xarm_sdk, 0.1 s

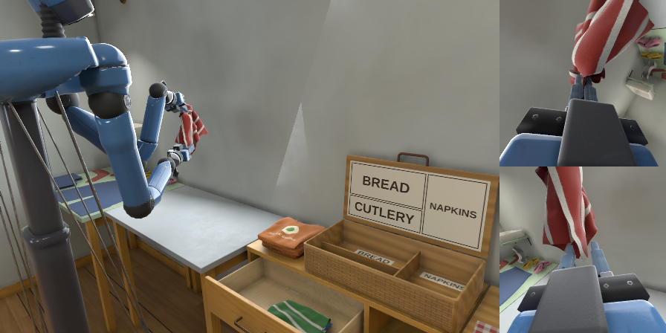R 571 153 1199, 86 50 13, 50 -86 0, 32. L 598 193 1376, 79 42 -45, -58 76 -30, 7. Base. Camera -356 -1269 1547, 66 71 -27, 72 -69 -7
right.set_servo_cartesian([570.6, 153.0, 1198.8, -0.6, -82.8, -149.2])
right.set_gripper_position(294)
left.set_servo_cartesian([598.1, 192.8, 1375.7, -146.1, 57.1, -113.1])
left.set_gripper_position(59)
base.move(0.0, 0.0, 0.0)

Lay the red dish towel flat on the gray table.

right.set_servo_cartesian([570.4, 153.0, 1198.9, 0.0, -82.7, -149.8])
right.set_gripper_position(149)
left.set_servo_cartesian([597.8, 192.7, 1376.0, -146.0, 57.1, -113.1])
left.set_gripper_position(63)
